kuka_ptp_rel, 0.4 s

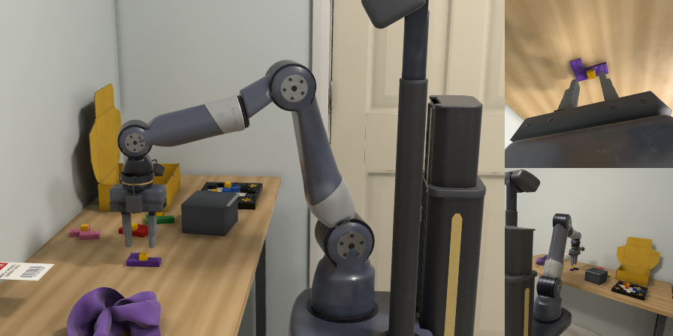R joints -16 25 78 0 77 103, 492 121 54, 0 0 -100, -100 -4 0, 40. Torso joints 280. Base. Camera 75 1483 585, 12 -96 -26, -99 -12 -1

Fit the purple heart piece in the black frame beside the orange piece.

PTP_REL {A1 0.19, A2 0.08, A3 0.00, A4 0.00, A5 -0.08, A6 -0.19}
